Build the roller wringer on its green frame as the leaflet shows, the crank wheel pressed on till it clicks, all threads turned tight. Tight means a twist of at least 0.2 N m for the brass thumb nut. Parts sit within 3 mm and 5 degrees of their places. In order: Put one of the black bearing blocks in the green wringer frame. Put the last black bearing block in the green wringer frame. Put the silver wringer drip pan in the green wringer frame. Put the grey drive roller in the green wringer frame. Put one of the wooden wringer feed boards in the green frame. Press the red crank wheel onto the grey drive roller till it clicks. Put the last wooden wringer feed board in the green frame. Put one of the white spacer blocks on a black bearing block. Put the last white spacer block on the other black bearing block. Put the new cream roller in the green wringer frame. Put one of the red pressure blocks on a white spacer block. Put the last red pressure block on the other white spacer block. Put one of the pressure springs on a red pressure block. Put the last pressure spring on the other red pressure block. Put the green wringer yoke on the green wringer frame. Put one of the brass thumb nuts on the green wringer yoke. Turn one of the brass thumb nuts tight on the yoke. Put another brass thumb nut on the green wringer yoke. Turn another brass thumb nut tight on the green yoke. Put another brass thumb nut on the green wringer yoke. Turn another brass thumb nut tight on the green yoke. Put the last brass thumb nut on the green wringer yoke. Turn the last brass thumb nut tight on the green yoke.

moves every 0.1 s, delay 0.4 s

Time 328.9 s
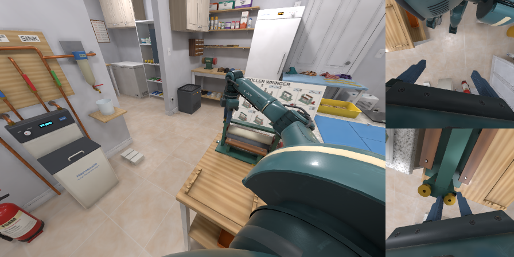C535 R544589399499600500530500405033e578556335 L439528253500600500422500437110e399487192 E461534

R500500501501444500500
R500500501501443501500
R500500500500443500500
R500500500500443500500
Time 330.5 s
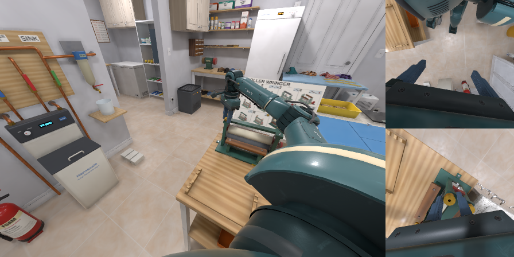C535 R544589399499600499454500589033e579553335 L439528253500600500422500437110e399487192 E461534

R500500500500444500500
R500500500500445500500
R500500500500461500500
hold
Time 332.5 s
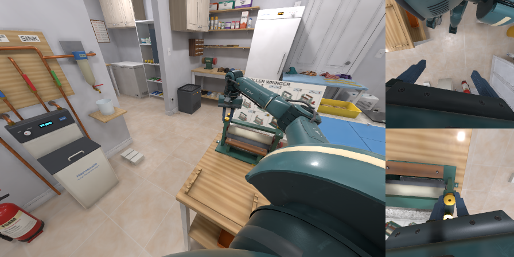C535 R544589399499600500408500539024e579552335 L439528253500600500422500437110e399487192 E461534

R499500500500557500500
R499500500500557500500
R499500500500556500500
R499500500500556500500
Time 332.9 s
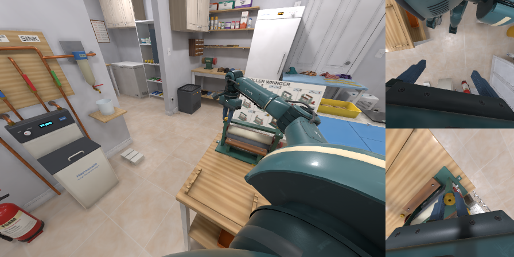C535 R544589399499600499466500594024e579553335 L439528253500600500422500437110e399487192 E461534

R499500500500556500500
R499500500500557500500
R499500501500557500500
R499500501500557500500
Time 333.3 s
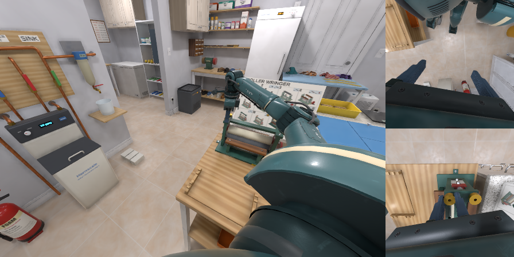C535 R544589399499600499547501588024e579554335 L439528253500600500422500437110e399487192 E461534

R499500501500557500500
R500500501500557500500
R500500501500557500500
R500500501500557500500
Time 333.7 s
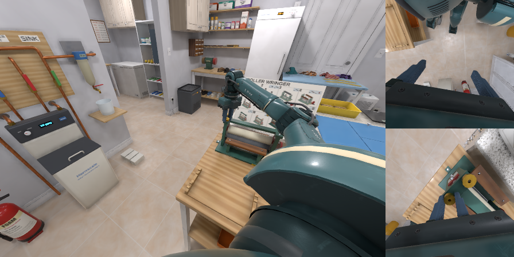C535 R544589399499600499597501525024e578554335 L439528253500600500422500437110e399487192 E461534

R500500501500556500500
R500500501500557500500
R500500501500557500500
R500500501500557500500
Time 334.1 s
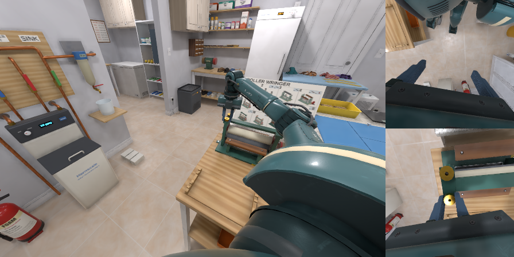C535 R544589399499600499584501446024e578555335 L439528253500600500422500437110e399487192 E461534

R500500500500557500500
R500500500500557500500
R500500500500557500500
R500500500500556500500
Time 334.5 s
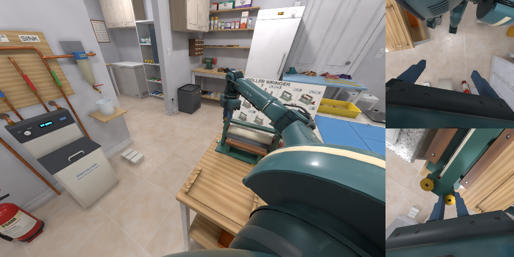C535 R544589399499600500517500402024e578556335 L439528253500600500422500437110e399487192 E461534

R500500500500539500500
hold
R500500500500503500500
hold
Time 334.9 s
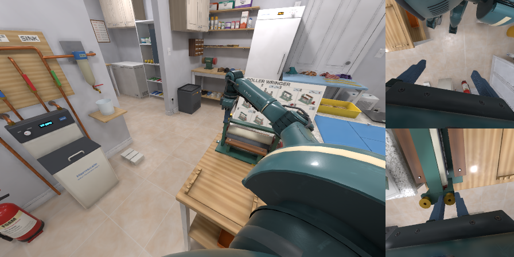C535 R544590399499600500439499420024e577558335 L439528253500600500422500437110e399487192 E461534

R500500500500500500510
hold
hold
hold
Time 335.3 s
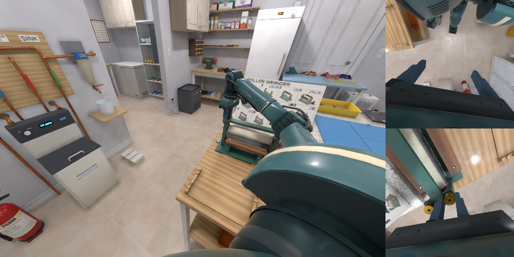C535 R544590399499600500428499430024e577558335 L439528253500600500422500437110e399487192 E461534

R500500500500499500500
R500500500500482500500
R500500500500459500500
R500500500500446500500
R500500500500444500500
